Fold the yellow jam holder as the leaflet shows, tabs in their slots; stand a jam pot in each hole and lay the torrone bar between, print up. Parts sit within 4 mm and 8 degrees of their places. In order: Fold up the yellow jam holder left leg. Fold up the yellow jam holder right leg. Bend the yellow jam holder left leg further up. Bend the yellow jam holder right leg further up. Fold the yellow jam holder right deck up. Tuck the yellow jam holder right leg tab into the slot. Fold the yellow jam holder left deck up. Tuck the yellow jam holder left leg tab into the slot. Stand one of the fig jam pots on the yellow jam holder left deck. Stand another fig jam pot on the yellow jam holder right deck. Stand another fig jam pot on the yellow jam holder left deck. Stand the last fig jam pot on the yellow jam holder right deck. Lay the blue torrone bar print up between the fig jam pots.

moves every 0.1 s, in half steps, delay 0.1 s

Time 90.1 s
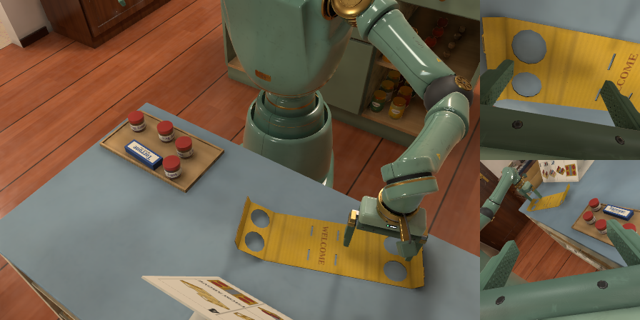C548 R438618504541534415411536472110e416648604 L567686357499600500404499528109e605639419

hold
hold
hold
hold
L524504503498496499500
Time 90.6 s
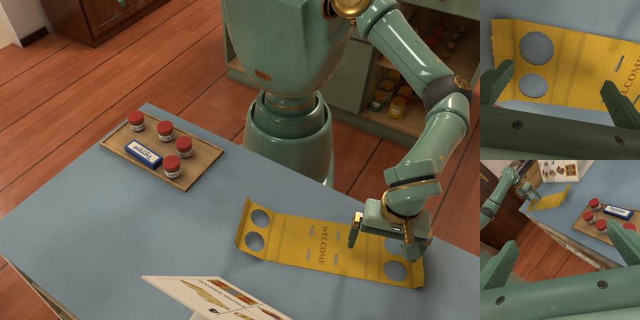C548 R438618504541534415411536472110e416648604 L567686357499600500404499527109e605639419

L549512504498492499500
L546526505500494500500e524502517
L528540503500496500500
L511540502501498498500
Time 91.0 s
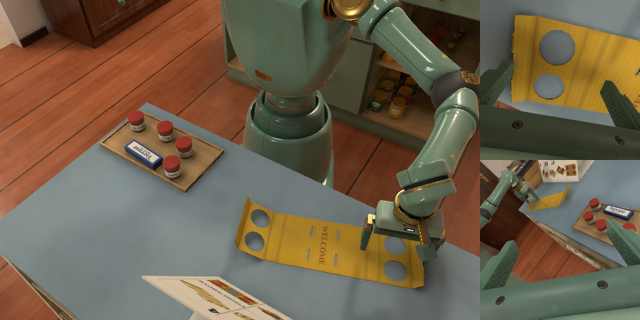C548 R438617504541534415411536472110e416648604 L575692358500600500403500523109e609640422

L502530501499500497500
L493518503
L488516504500500500485
L485520505502500501500
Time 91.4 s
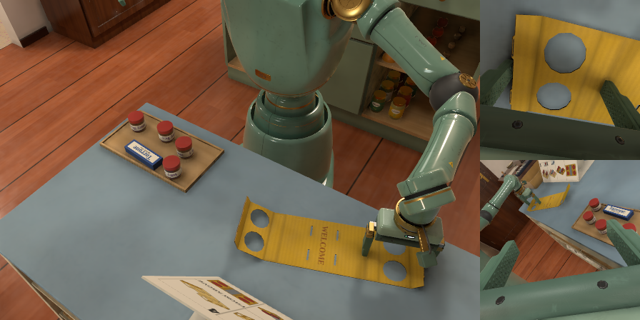C548 R438617505541533415411536472110e416648604 L575695358500600499403500523108e609641422

L488520504502500501474
hold
hold
hold
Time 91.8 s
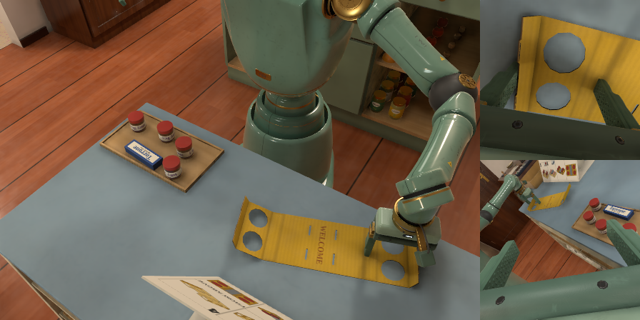C548 R438618505541533415411536472110e416648604 L574695359499600499403499523084e609641422

hold
hold
hold
L493518503500500500497
L493518503498500496500
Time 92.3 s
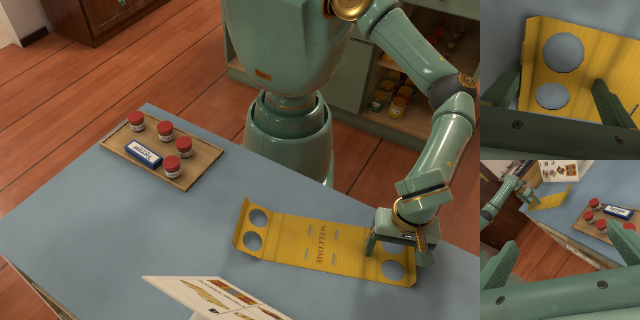C548 R438618505541533415411536472110e416648604 L574695359499600499403500523081e609641422

L493514503490502486500
L494508501482502475497
L493506503481502470500
L496504502479502469497
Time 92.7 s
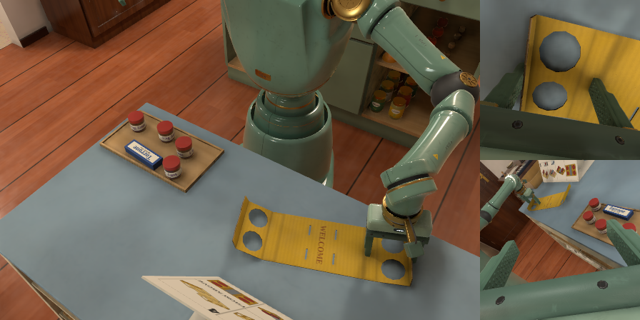C548 R438618505540533415411536472110e416648604 L573693359513598488404515523077e610640422

L495506504479502469500
L493506503481504467500
L493506503483504466497
L492508505485504467500
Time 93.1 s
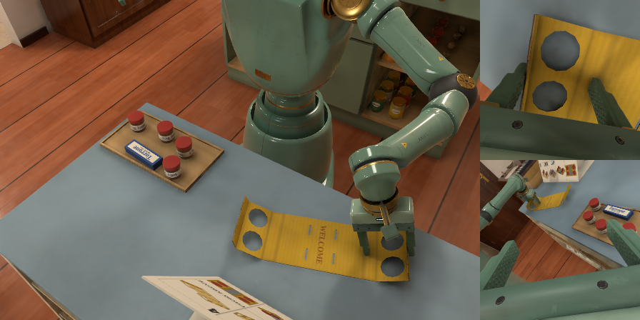C548 R438618505540533415411536472110e416648604 L572690359533590473410539521074e608642421

L492510505489504465497
L492512505493504463500
L492514505495502462497
L492516505497502463500
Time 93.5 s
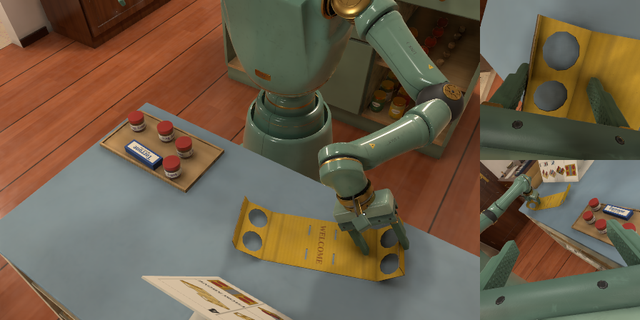C548 R438618505540533415411536472110e416648604 L570687360554576465423562516070e600646419

L492518505496502465497
L492520505497502467500
L498522503499504478497
L503524502503504492497
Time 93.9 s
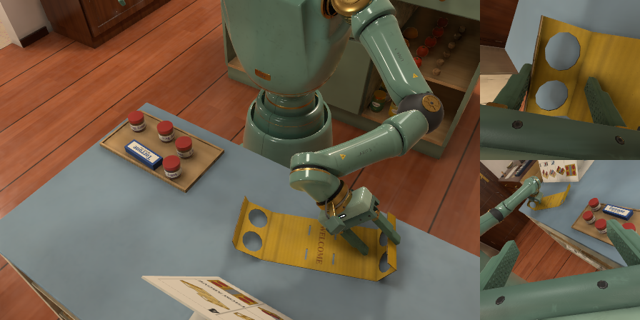C548 R438618505541533415411536472110e416648604 L568686360569561461438578513065e592649417

hold
L506524501506502499497
hold
hold
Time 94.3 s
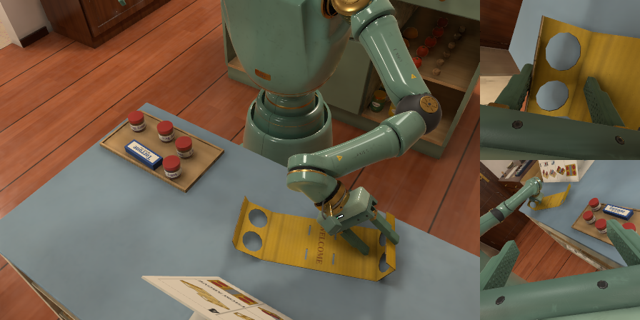C548 R438618505541533415411536472110e416648604 L568686360570560461439578513064e592650417

L506526501508500517497
L509528501512500533496
L509530501513502541509
L507532500513500541514
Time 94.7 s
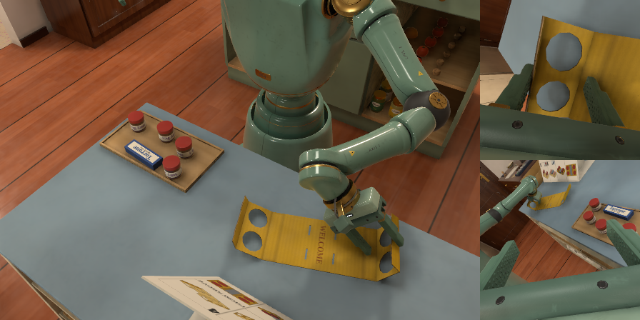C548 R438617505541533415411536472110e416648604 L570687359557574464426565516064e599647419

L506530501513500541500
L501534503511500540497
L499528502509500531500
L502524501509502524507
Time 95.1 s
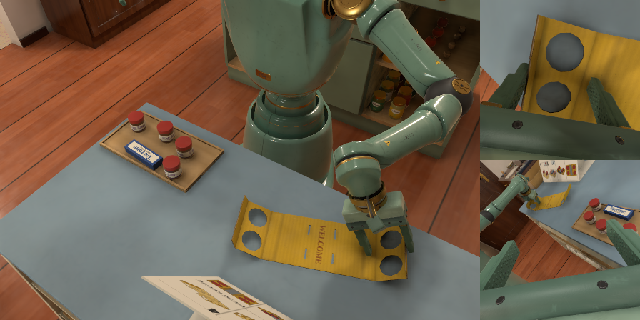C548 R438617505541533415411536472110e416648604 L572690359536588469412543520069e608642422

L504520500506502520500
L507518500506500520516
L503524499508500526500
L500530500509500531500
